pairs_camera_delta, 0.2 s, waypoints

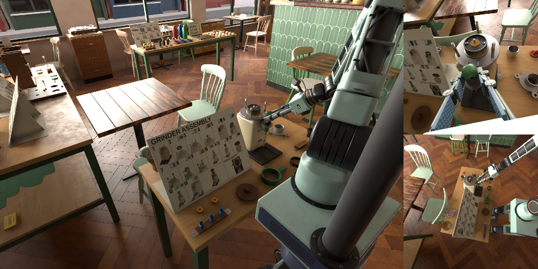R 310 -81 1015, -60 33 73, 56 -48 67, 33. Base. Camera 734, -3 -82 -57

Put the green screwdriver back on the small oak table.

position x=+1 y=+0 z=+0 rotation rx=+0.2 ry=+0.3 rz=-0.3 grip=-10 | base forward=+0 left=+0 turn_left=+0.0
